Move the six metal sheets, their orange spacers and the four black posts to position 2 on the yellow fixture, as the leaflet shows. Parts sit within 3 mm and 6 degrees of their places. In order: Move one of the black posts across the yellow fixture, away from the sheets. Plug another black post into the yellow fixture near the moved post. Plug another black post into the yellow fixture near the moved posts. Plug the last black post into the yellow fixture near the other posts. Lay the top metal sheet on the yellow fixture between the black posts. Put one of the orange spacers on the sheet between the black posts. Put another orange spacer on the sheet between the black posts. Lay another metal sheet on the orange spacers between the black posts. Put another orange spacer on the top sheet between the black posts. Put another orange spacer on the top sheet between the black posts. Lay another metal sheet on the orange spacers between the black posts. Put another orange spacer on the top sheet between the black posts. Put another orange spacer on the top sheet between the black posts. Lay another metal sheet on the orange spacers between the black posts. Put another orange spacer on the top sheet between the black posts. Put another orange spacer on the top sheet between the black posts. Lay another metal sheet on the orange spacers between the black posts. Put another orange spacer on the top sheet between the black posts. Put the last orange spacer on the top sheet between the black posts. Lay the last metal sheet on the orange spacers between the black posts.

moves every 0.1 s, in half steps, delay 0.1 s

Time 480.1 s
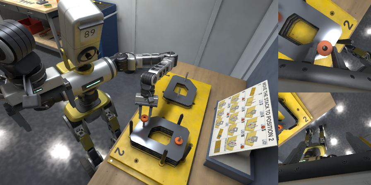C545 R444592313500600500427500432110e382570327 L514670369495592460401500511037e552631453

hold
hold
L501510501
L503520503499502499500
L501530501
L500538500
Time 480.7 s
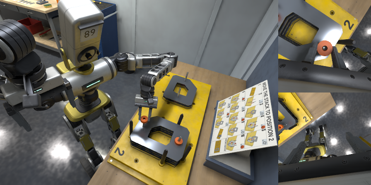C545 R444592313500600500427500432110e382570327 L514673369495591459401500511037e552633453

L500548500
L500554500
L501544501
L501528501500498500515
L500512500
